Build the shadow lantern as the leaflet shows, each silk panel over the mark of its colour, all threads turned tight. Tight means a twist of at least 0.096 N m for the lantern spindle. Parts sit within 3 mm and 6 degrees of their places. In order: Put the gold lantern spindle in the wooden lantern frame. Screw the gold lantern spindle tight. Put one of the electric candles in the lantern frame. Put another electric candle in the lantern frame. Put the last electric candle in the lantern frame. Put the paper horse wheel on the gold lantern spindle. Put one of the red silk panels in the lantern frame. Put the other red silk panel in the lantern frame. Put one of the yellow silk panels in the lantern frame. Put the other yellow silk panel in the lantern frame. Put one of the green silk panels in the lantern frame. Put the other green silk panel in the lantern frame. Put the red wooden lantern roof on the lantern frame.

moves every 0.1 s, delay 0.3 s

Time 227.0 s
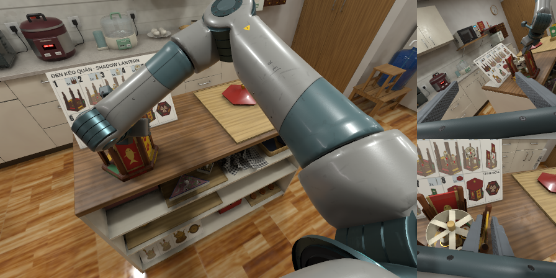C544 R443605375500562578600500501020e512527358 L348572268524507597592531476128e379630171 E472545

R536465515500497500500e547474507
R553477523500495500510e564481511
R565487528500495500500e577489513
R569494530500495501500e583496511
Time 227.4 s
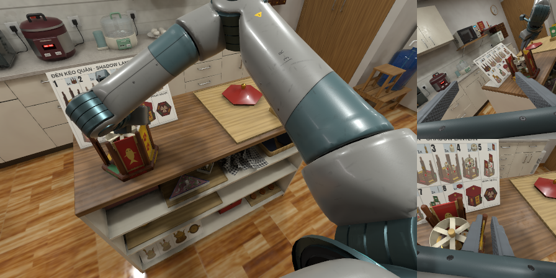C544 R447594377498562578600500502020e519520359 L348572268524507597592531476128e379630171 E472545

R570498529500495500500e586501508
R569500529500495500500e586503503
R569501529500495500500e589507498
R570501529500495500500e592511493
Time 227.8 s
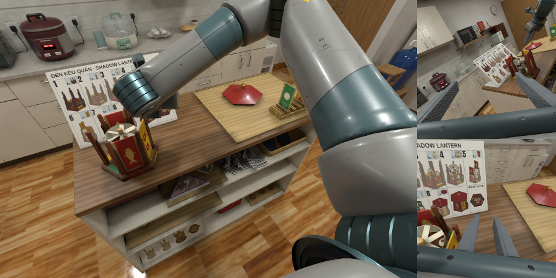C544 R467591386494562578600500508030e544517362 L348572268524507597592531475128e379630171 E472545

R571501530500495500500e593515487
R571501530500495500500e592515480
R570501529500495500500e591521475
R569500529501495500500e592532470
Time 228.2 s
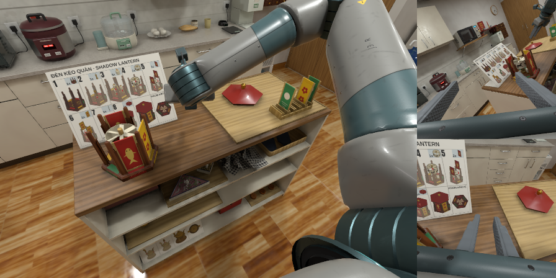C544 R488591395489562578599500514030e573519361 L347572268524507597592531475128e379630171 E472545

R570500529501495500500
R570500530501495500500
R570501530500495500500
R570500530500495500500
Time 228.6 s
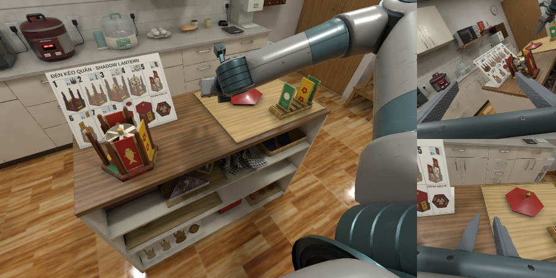C544 R509592405485562577598500519030e601528353 L347572268524507597592531475128e379630171 E472545

R570500529500495500500
R570500529501495500500
R570500529501495500500
R570500530501495501500
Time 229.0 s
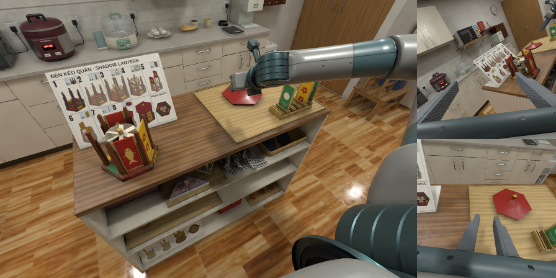C544 R531592415481562576597500525030e624539338 L347572268524507597592531475128e378630171 E472545

R570500530501495501500
R570500530501495500500
R569500529501495500500
R569499529501495500500
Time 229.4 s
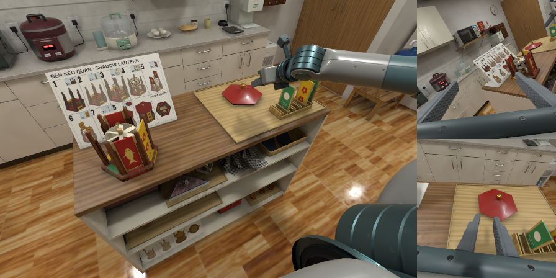C544 R552593424476562575595500530030e637549324 L347572269524507597592531475128e378630171 E472545

R569500529501495500500
R570500529501495500500
R570500529501496500500
R570499530501496500500
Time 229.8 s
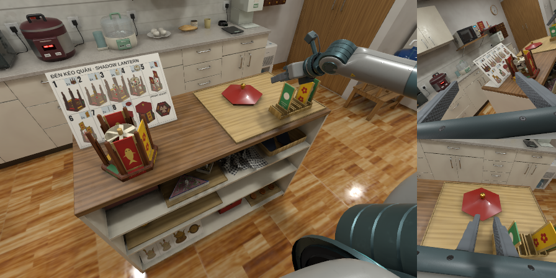C544 R573593434472562573593500536030e643554316 L347572269524507597592531475128e378630171 E472545

R570500529501496499500
R567501528501495499500
R562504526501495499500
R552507522501496499500
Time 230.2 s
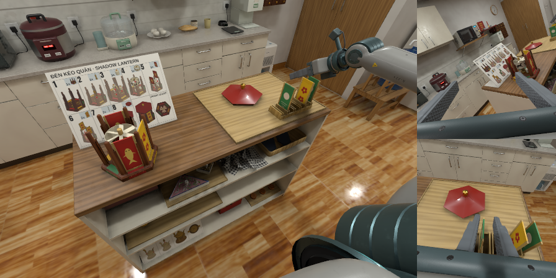C544 R595594444468562571591501541030e643555315 L347572269524507597592531475128e378630172 E472545

R538509516501497499500
R524508509
R512505504
hold
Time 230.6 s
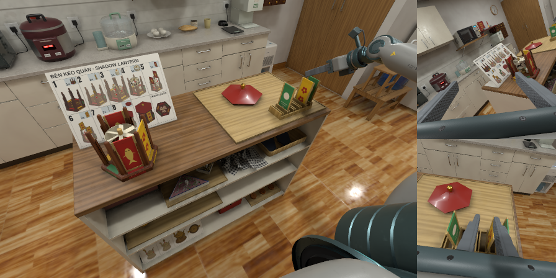C544 R612596451464562570589500546030e641553319 L347572269523507597592531476128e378630171 E472545

R502500500500500500500
R500499499
hold
hold
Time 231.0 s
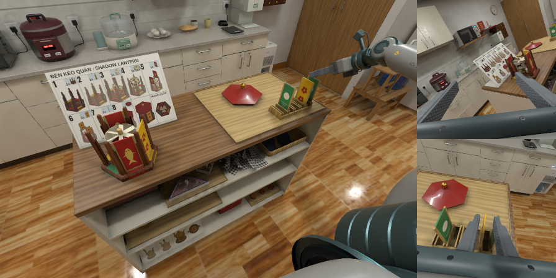C544 R615598453464562570589500546030e640552320 L347572269523507597592531476128e378630171 E472545

R497503502500500500490
R495510505500499500500
R492519511
R490526515
R491526515
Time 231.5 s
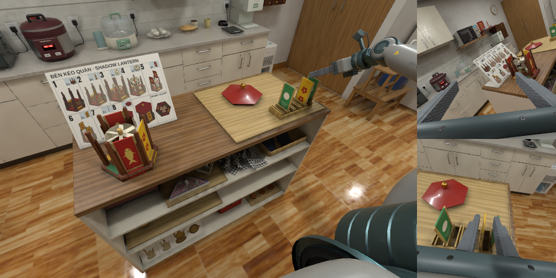C544 R615599453464562570589500546020e639552321 L347572269523507597592531475128e378630171 E472545

R493522512
R496514507
hold
hold
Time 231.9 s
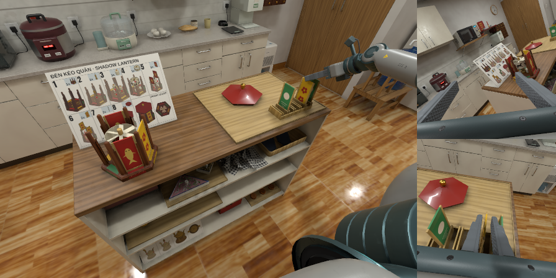C544 R612606457463562569588500547020e635552327 L347572269523507597592531475128e378630171 E472545

hold
hold
R499498499501500500480
hold
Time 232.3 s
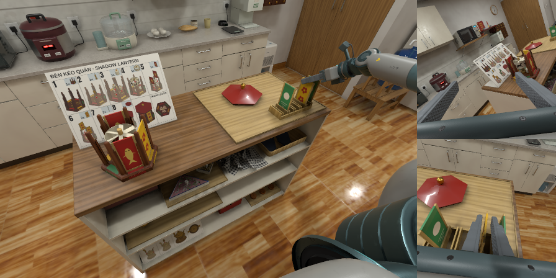C544 R611609459463562569588500547020e634552329 L347572269523507597592531475128e378630171 E472545

hold
R500498499500500500500
hold
hold
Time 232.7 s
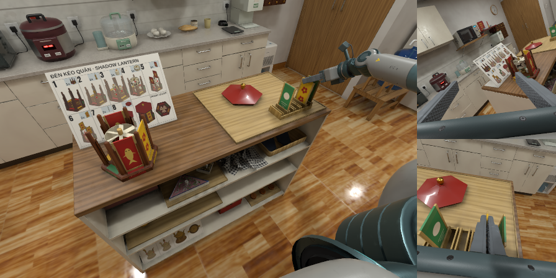C544 R611609459463561570588500547003e634552328 L347572269523507597592531475128e378630171 E472545

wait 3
R499498498
R498497498
hold
R499498498
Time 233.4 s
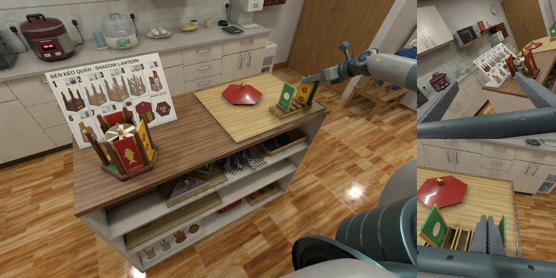C544 R611609459463562569588500547003e634552329 L347572269523507597592531475128e378630171 E472545

hold
hold
R500491498
R500482498
R499468498
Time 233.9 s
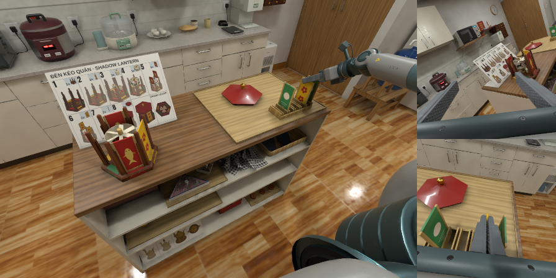C544 R611609459463562570588500547003e634552328 L347572269523507597592531475128e378630171 E472545

R499456498
R499442499
R499431499
R499425499
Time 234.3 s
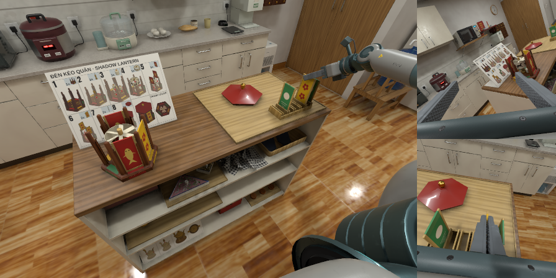C544 R611602459463562570588500547003e635551327 L347572269523507597592531475128e378630171 E472545

R496423497500501500500
R484429492500502500500
R469438486500504500500
R453453480500505500500e505493491
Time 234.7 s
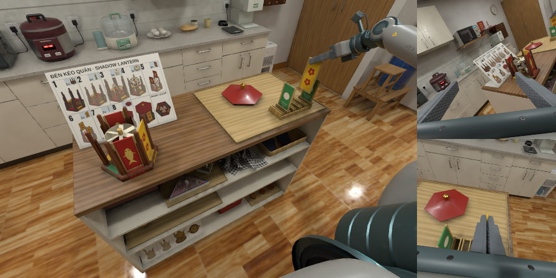C544 R610580459463562569588500547003e635547327 L347572269523507597592531476128e378630171 E472545

R441467475500505500500e506496491
R434480472500505500500e505498492
R429488470500504501500
R428493470500504501500
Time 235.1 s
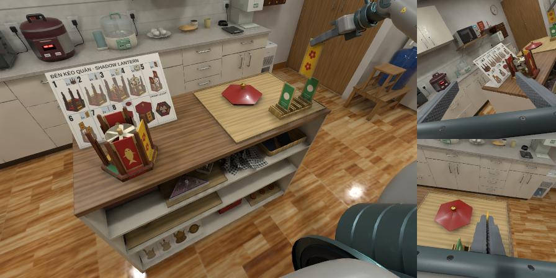C544 R599564454467562571590500543003e636545325 L347572269523507597592531476128e378630171 E472545

R428495469500504501500
R428496469500504501500
R428496469500504500500
R428496469500504500500e484481517
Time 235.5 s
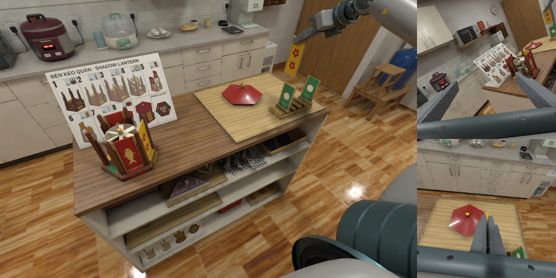C544 R577561445470562573593500538003e636544325 L347572269523507597592531476128e378630171 E472545

R428496469500504500500e480476520
R428496470500504501500
R428496469500504501500
R429496470
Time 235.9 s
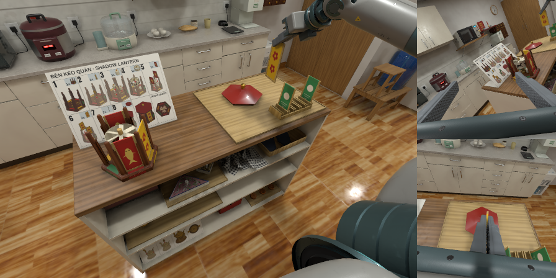C544 R555560436474562574594499533003e632539329 L347572269523507597592531476128e378630171 E472545

R429496469500504500500e460468530
R429496470500504500500
R429496469500504500500
R429496469499504500500
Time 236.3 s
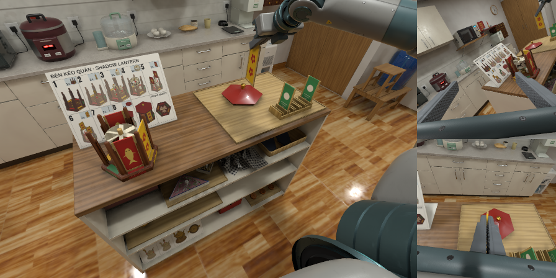C544 R532559427477561575596500529003e623531338 L347572269523507597592531476128e378630171 E472545

R429497469499504500500e437466530
R429497470500504500500e432466528
R429496470500504500500e428467525
R430496470500504500500e424471522
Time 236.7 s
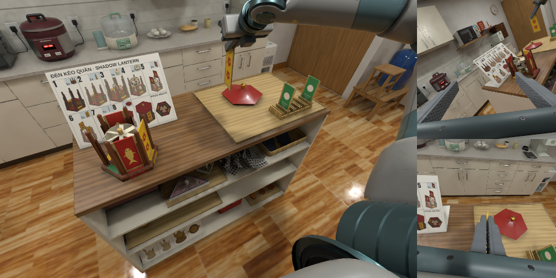C544 R510558418481562576597500525003e606521348 L347572269523507597592531476128e378630171 E472545

R430497469500504500500e421473518
R430497470500504500500e418475514
R430497470500504500500e416479510
R430496470500504501500e415481505
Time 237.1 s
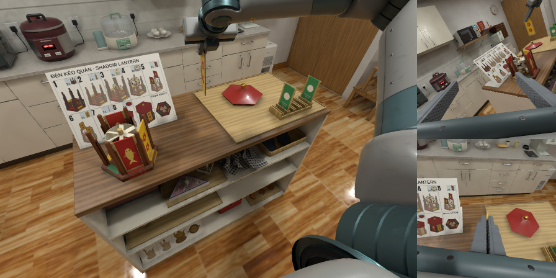C544 R488558409484562577598500520003e583511355 L347572268523507597592531476128e379630171 E472545

R430496469500504501500e415484500
R430496469500504501500e415487496
R430497469500504500500e415491492
R430496470501504500500e416494488
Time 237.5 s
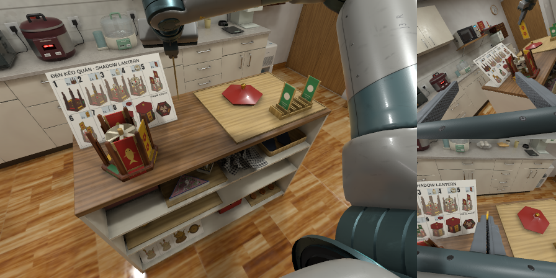C544 R466557399488562578599500515003e558504357 L347572268523507597592531476128e379630171 E472545

R430496470501504500500e417496483
R431496470501504501500e418499479
R431497469500504501500e420502475
R431498470500504501500
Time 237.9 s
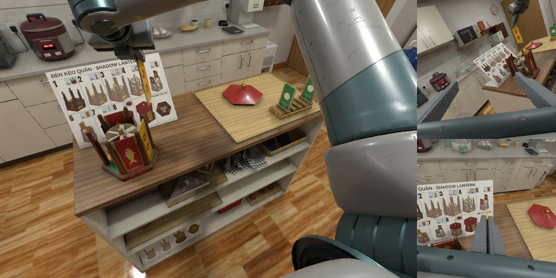C544 R443556390492562578599499510003e532501353 L347572268523507597592531476128e379630171 E472545

R431501470500504501500
R436507472501504500500
R444515475501504500500
R461520482
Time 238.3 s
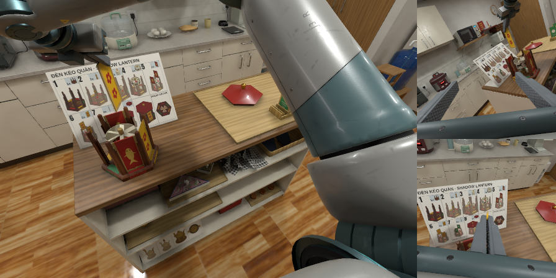C544 R421555381496562578600500505003e507502345 L348572268523507597592531476128e379630171 E472545

R477520489501502501500
R491515495
hold
hold
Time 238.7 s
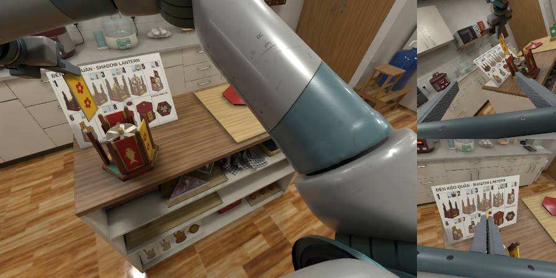C544 R407561375500561579600499501003e491507338 L348572269523507597592531476128e380630172 E472545

R501500499
hold
R501499499
hold
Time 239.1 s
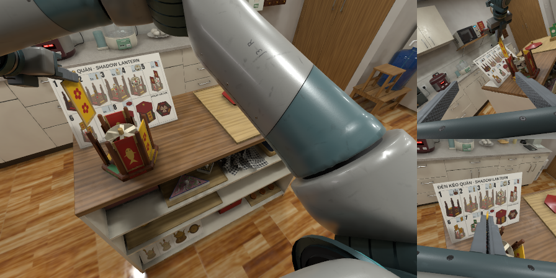C544 R405563374499561579600500501003e489509337 L348572269523507597592531476128e379630171 E472545

hold
R503499500
R504499500
hold
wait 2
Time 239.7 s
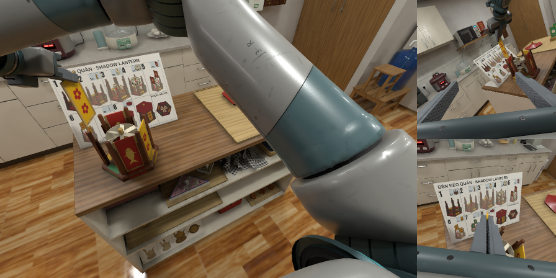C544 R405563374499561579600500501003e489509337 L348572269523507597592531476128e379630171 E472545

hold
R502504499499501500500
R502509499
R502513499
R502515500
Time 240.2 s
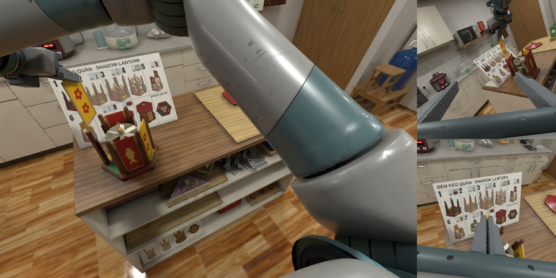C544 R406563374499561579600500501003e489509338 L348572269524507597592531476128e379630171 E472545

R502519500
R502523499
R502527499
R501530499
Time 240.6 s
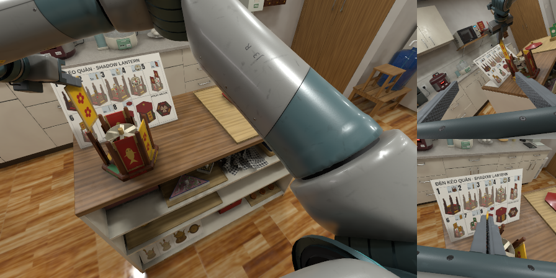C544 R406568375500562579600500500003e489511338 L348572269523507597592531476128e379630171 E472545

R501532499
R501535499
R502541499e492522503
R502547499
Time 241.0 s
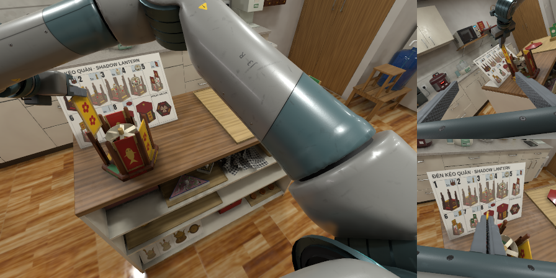C544 R406577375500562579600500500003e487516340 L348572269523507597592531476128e379630171 E472545

R502549499
R502548499
R501541499
R501532499
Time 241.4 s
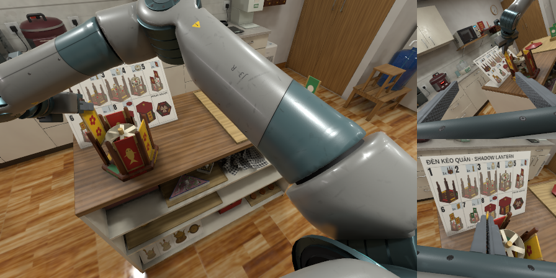C544 R406591375500562579600500500003e485524341 L348572269523507597592531476128e379630171 E472545

R501523499
R502517499
R502510499
hold
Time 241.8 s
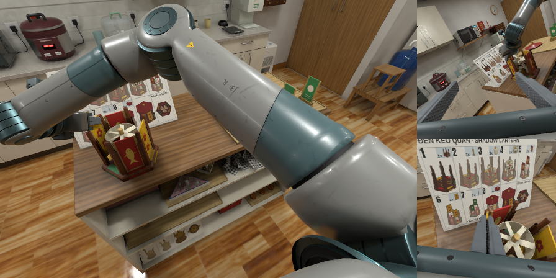C544 R406603374500562579600500500003e483531342 L348572268523507597592531476128e379630171 E472545

hold
hold
R501499499500500500517
hold
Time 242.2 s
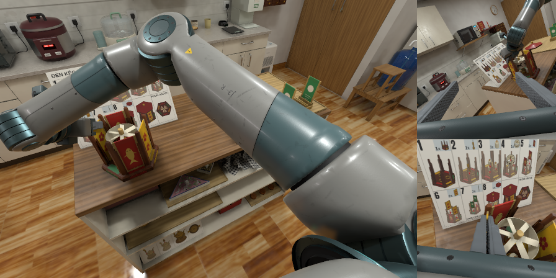C544 R406605374500562579600500500003e483533342 L348572268523507597592531476128e379630171 E472545

hold
R502499500
R502498500
R502492500
R502483500
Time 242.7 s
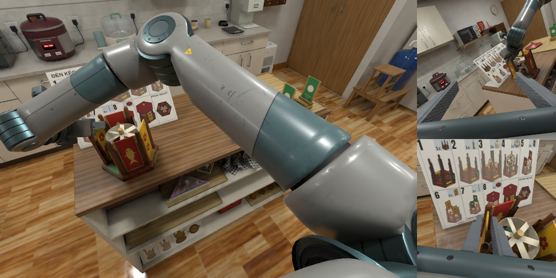C544 R406606374500562579600500500020e483533342 L348572268523507597592531476128e379630171 E472545

R504469500
R509459502500499500500
R525460508500497500500
R544469515500496500510e545470522
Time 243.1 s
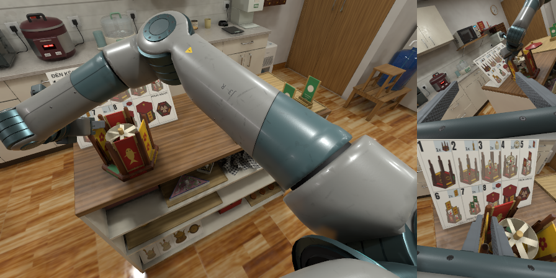C544 R406603374500562579600500500020e484530342 L348572268524507597592531476128e379630171 E472545

R560481521500495500500e559474530
R568490523500495500500e565480531
R571496523500495500500e568486530
R571499523499496500500e570490527
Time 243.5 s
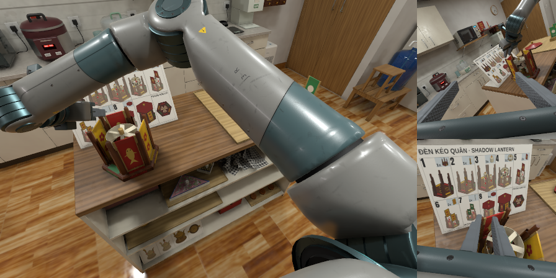C544 R414592377498562579600500503030e496521348 L348572269524507597592531475128e379630172 E472545

R570501523499496500500e572493524
R571501523499496500500e574495521
R571501523500495500500e576497517
R571501523500495500500e578499513
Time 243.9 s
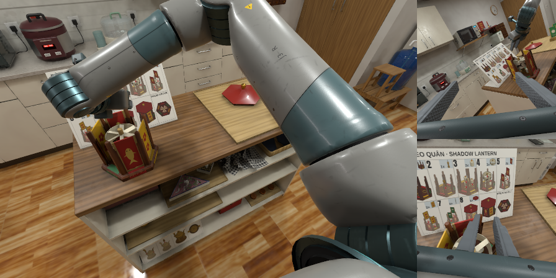C544 R435590385493562578600500509030e518516357 L348572268524507597592531475128e379630171 E472545

R571501523500495500500e580502509
R571501523500496500500e580502504
R571501523500496500500
R571501523500496500500
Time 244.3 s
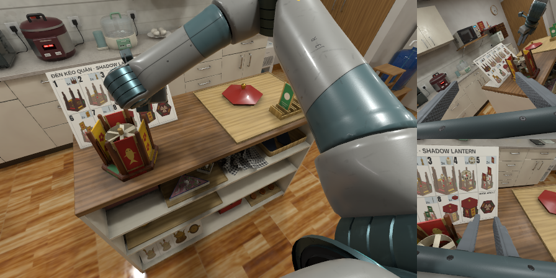C544 R456591392488562578599500515030e543516362 L348572268524507597592531475128e379630171 E472545

R571501523500495500500e586511490
R571501523500495499500e587515485
R571501523500495500500e588527481
R571501523500496500500
